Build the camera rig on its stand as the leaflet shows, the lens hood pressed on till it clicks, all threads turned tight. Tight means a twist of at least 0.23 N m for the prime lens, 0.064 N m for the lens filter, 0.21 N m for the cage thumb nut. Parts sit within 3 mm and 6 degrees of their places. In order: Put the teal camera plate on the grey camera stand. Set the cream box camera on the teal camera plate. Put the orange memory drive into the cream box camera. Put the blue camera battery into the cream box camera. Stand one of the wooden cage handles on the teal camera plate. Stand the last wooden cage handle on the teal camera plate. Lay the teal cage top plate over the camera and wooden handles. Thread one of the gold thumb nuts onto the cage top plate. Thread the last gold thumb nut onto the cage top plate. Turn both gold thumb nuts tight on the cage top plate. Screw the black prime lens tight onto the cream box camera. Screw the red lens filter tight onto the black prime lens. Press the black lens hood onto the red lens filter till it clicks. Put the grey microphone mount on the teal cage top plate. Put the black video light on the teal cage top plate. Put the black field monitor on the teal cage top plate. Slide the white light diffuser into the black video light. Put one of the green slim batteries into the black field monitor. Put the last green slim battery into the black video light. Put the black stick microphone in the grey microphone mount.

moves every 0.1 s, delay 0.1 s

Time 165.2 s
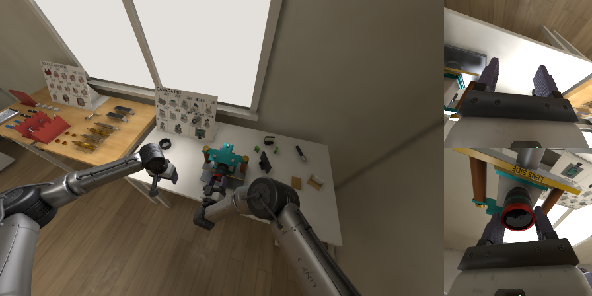C553 R499661333529500596411537527056e535596286 L441655328500600500401500516066e376598279

R500500501517500556500
R500500500517500556500
R500500500517501556500
R500500500517501556500
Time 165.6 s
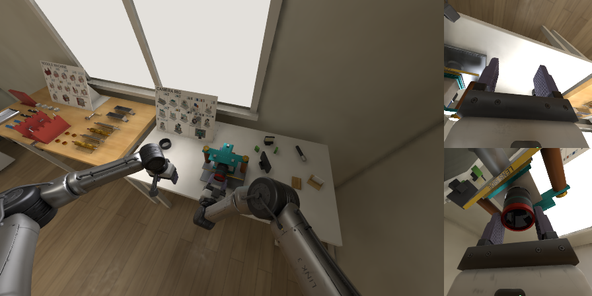C553 R499661333529500596417451526056e535596286 L441655328500600500401500516066e376598279

R500500500518500556500
R500500500517500556500
R500500500517500556500
R500500500517500556500
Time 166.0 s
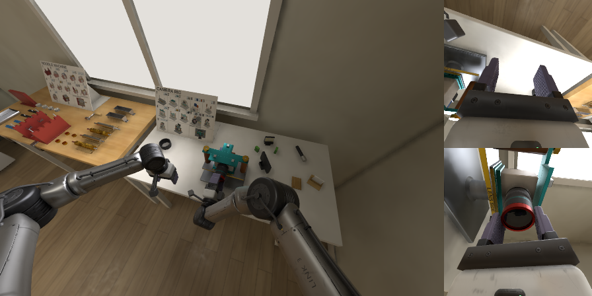C553 R499661333529500596484401505056e535596286 L441655328500600500401500516066e376598279

R500500500517500556500
R500500500517500556500
R500500501517500556500
R500500501517500556500
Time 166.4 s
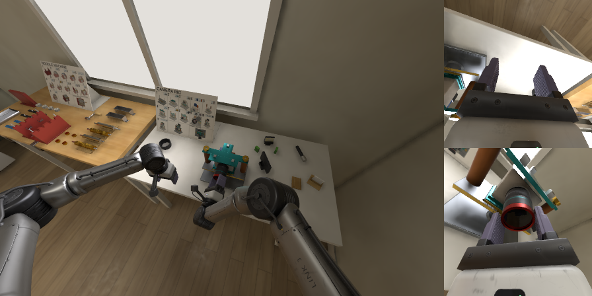C553 R499661333530500596563425480056e535596286 L441655328500600500401500516066e376598279

R500500501517500556500
R500499501517500556500
R500499501516500552500
R500500501511500533500
